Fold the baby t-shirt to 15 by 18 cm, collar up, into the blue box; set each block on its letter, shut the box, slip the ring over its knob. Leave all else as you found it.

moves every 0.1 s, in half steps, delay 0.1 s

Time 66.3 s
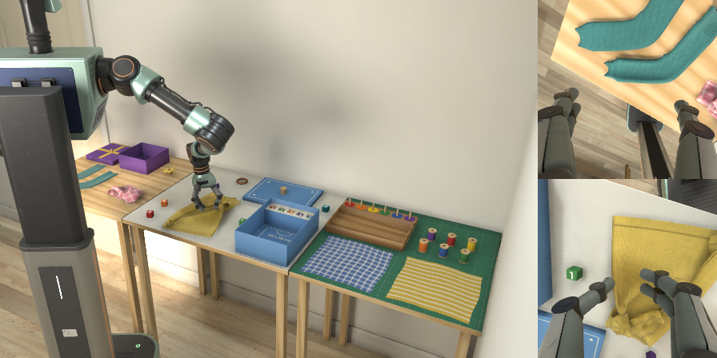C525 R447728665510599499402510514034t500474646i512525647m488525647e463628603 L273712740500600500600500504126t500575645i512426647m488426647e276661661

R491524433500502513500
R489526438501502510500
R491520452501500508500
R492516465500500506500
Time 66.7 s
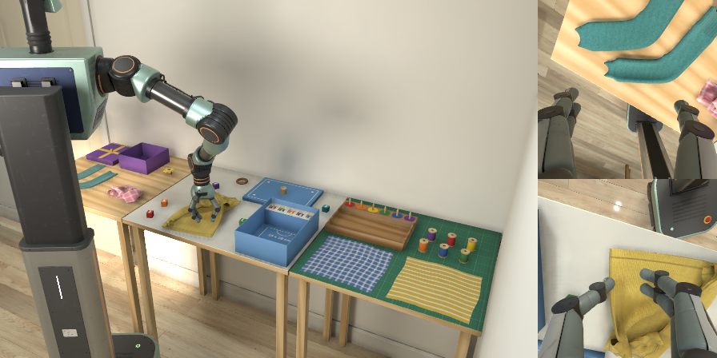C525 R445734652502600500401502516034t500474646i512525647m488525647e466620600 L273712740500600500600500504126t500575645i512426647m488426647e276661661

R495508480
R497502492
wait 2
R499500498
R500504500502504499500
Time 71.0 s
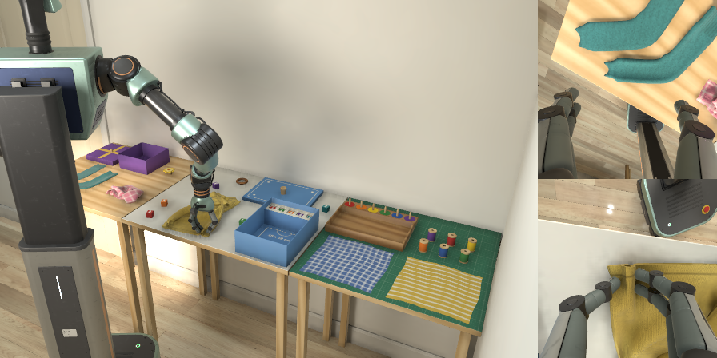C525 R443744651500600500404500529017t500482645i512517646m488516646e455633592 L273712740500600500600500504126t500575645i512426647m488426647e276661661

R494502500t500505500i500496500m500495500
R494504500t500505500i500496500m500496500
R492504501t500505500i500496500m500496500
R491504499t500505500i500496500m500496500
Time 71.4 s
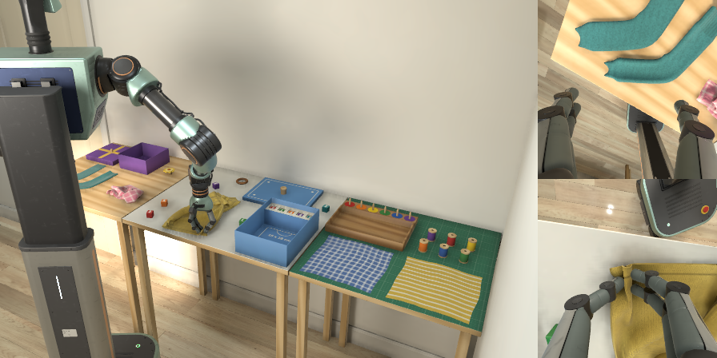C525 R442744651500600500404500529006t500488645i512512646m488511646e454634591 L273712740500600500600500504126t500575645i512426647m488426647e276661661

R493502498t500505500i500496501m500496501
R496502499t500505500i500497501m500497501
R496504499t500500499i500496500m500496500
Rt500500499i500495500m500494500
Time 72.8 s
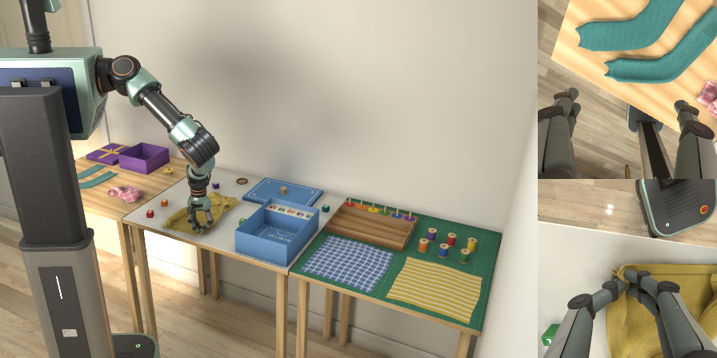C525 R441744652500600500404500529000t500491646i512503646m488504647e453636591 L273712740500600500600500504126t500575645i512426647m488426647e276661661

R498488494
R498484494500502500500
R495486491499508498500
R495488491499512496500
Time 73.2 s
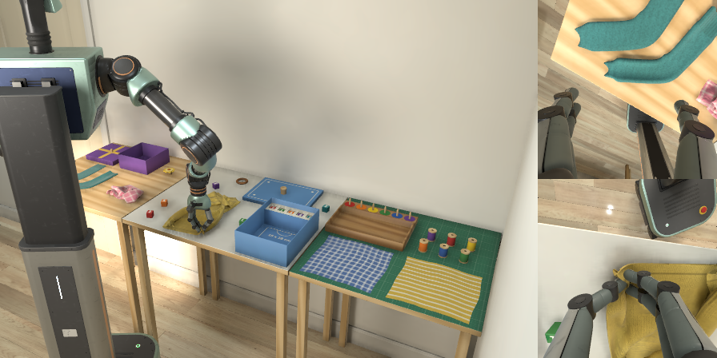C525 R440742651500600500404500529000t500491646i512503646m488504647e455633591 L273712740500600500600500504126t500575645i512426647m488426647e276661661

R492490490499516496500
R490492491499518496500
R488494489498518494500
R487494488498518494500
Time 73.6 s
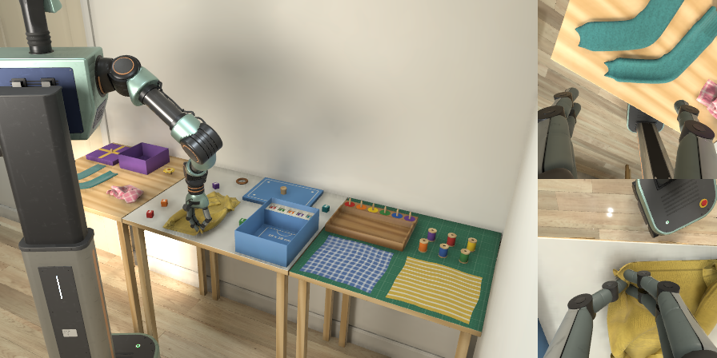C525 R439740649502600499408502539000t500491646i512503646m488504647e455632590 L273712740500600500600500504126t500575645i512426647m488426647e276661661

R485494486498518494500
R485496486499518496500
R487498488499516496500
R490498491499510498500
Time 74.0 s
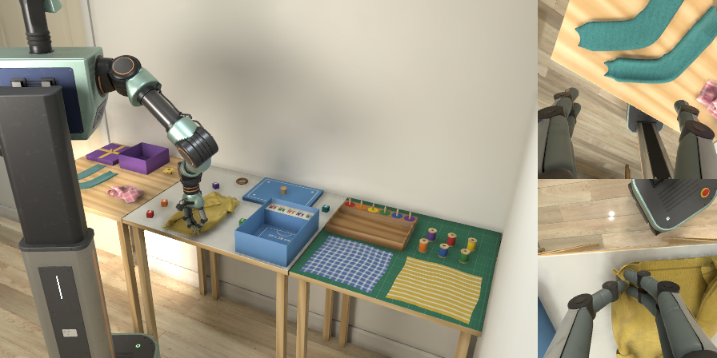C525 R437739647505600497414506550000t500491646i512503646m488504647e452634587 L273712740500600500600500504126t500575645i512426647m488426647e276661661

hold
R497498497500502500500
hold
R499498498
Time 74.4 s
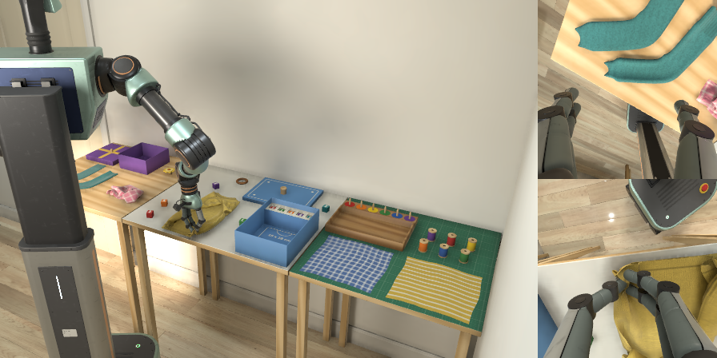C525 R435739646506600496416507555000t500491646i512503646m488504647e450635586 L273712740500600500600500504126t500575645i512426647m488426647e276661661

hold
hold
R496496499499500496500
R494494500495498493500
R489492504494498489500
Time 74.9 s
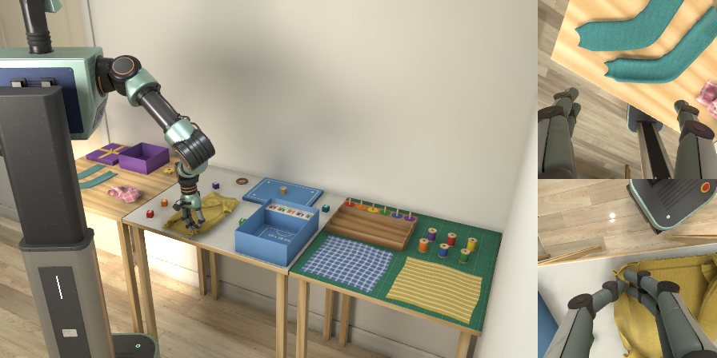C525 R435739646508600496417509555000t500491646i512503646m488504647e450635586 L273712740500600500600500504126t500575645i512426647m488426647e276661661

R487492507491498486500
R486492507490498484500
R485494505490498484500
R485496505490498484500
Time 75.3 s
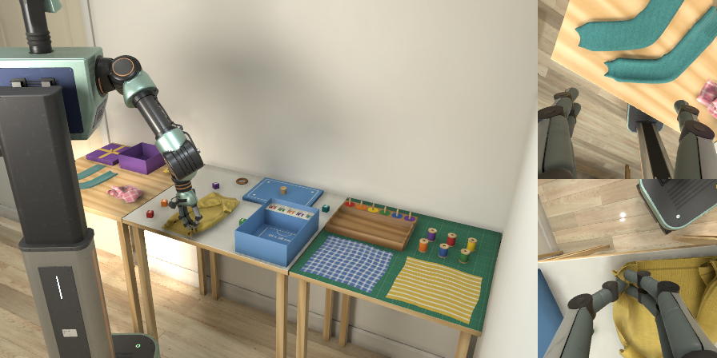C525 R433738647517598490417520552000t500491646i512503646m488504647e442643585 L273712740500600500600500504126t500575645i512426647m488426647e276661661

R485498505490498484500
R487502505490498484500
R485504505490498484500
R485506505490498482500
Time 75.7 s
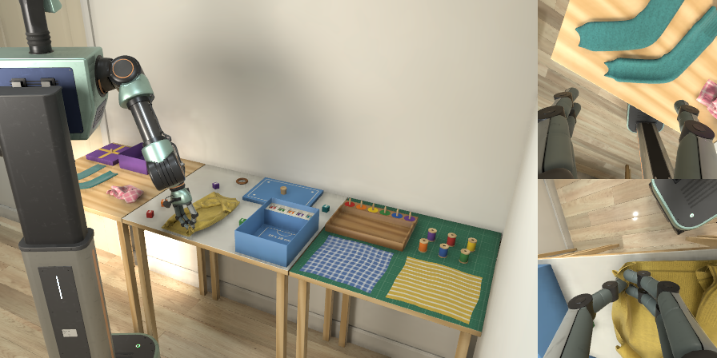C525 R431738649528595483419532549000t500491646i512503646m488504647e428652585 L273712740500600500600500504126t500575645i512426647m488426647e276661661

R485508505490498484500
R487510505490498484500
R489510504492498484500
R489510504493498487500
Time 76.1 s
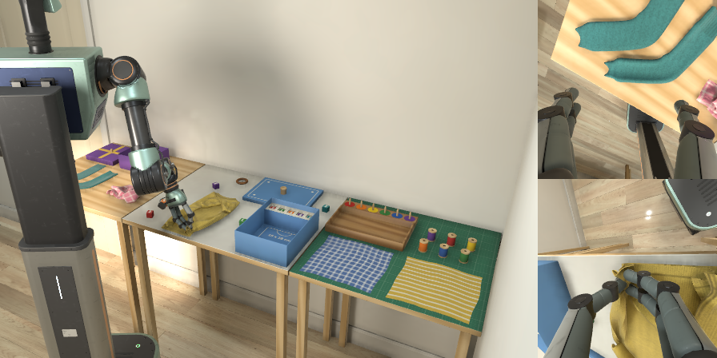C525 R428740650538589477423545545000t500491646i512503646m488504647e414660588 L273712740500600500600500504126t500575645i512426647m488426647e276661661

R492508501495498491500
hold
hold
hold
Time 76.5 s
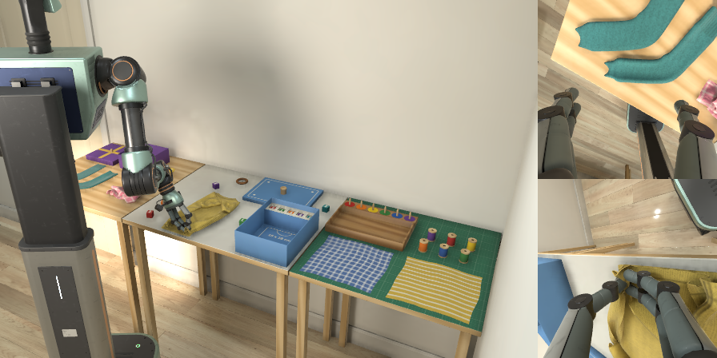C525 R427741650543587475425550543000t500491646i512503646m488504647e406662591 L273712740500600500600500504126t500575645i512426647m488426647e276661661

hold
hold
R500500500
R502500499
hold
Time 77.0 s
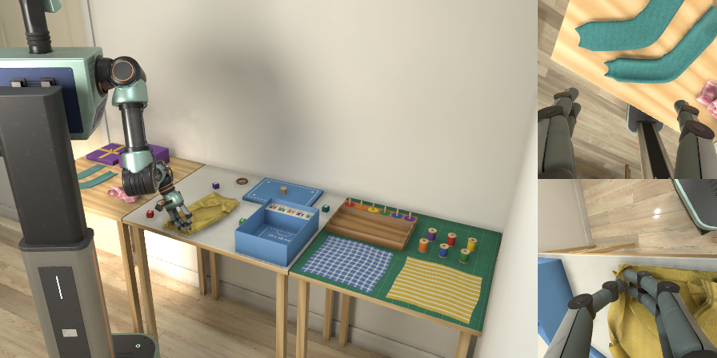C525 R427741650543587475425550543000t500491646i512503646m488504647e406662591 L273712740500600500600500504126t500575645i512426647m488426647e276661661

hold
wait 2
R499496498t500522488i500486492m500484491
Rt500510494i500497497m500495496
R499496498t500496499i500510500m500508499
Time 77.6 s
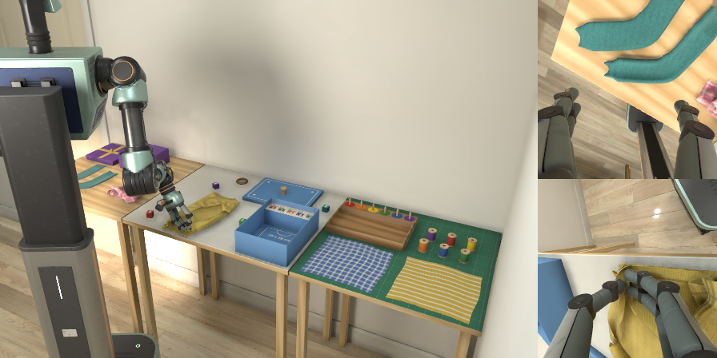C525 R427741650543587475425550543000t500491645i512503646m488504646e406662591 L273712740500600500600500504126t500575645i512426647m488426647e276661661

Rt500491500i500514501m500513500
Rt500489501i500514501m500514501
Rt500493501i500508501m500509501
R499498498t500497500
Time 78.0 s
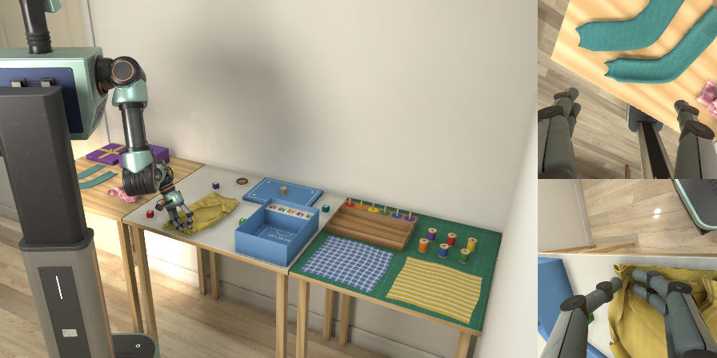C525 R427741650543587475425550543017t500482645i512516646m488516646e406662591 L273712740500600500600500504126t500575645i512426647m488426647e276661661

R494490502t500492500i500508500m500508500
R487480505m500507500
R486470507501500502500
R490466508504500505500
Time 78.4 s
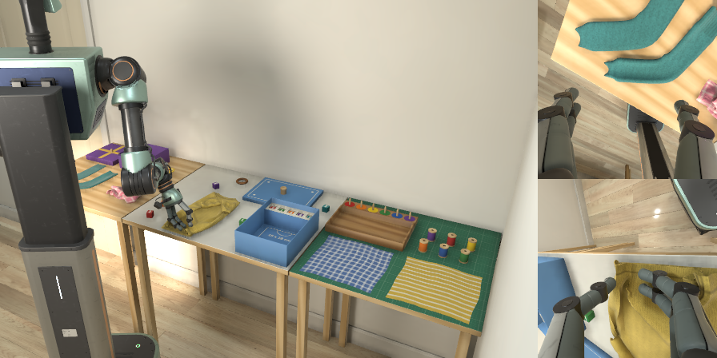C525 R426738651543587475425550543032t500475645i512524647m488524646e405662591 L273712740500600500600500504126t500575645i512426647m488426647e276661661

R508468510508500512500
R527472511513502519500
R547476517515502524500
R557480522516502526500
